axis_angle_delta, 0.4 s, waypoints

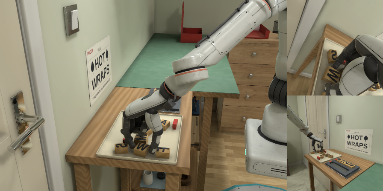R 514 349 831, 0 -1 -100, 99 -13 0, 26, tips 21 33 177, 22 99 178, 9 62 105, -14 57 94, -30 56 85. Base. Camera 286 1058 1320, 27 -88 -39, -96 -29 -1

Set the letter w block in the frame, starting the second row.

position: 0.0 0.0 0.0; gripper: 1.5; thumb: 0.0 0.8 0.0; index: 0.0 -0.6 0.0; middle: 0.0 0.0 0.0; ring: 0.0 0.0 0.0; little: 0.0 0.0 0.0
base: 0.0 0.0 0.0
